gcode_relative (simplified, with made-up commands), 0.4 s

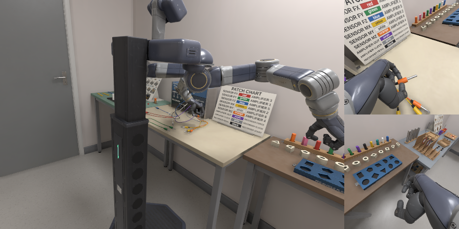R 244 -638 248, 30 32 -90, 42 -89 -18, 10, tips 17 29 106, 18 65 108, 6 43 74, -10 40 66, -21 39 59. L 447 55 97, -21 -35 -91, -91 42 4, 1, tips 18 -36 105, 18 -59 107, 7 -45 62, -10 -43 55, -23 -42 51. Base. Camera -504 -718 496, 64 70 -30, 75 -66 6

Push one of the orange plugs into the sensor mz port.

T2 G91 G1 X18.1 Y37.2 Z20.7 A0.4 B1.8 C15.8 S0.0
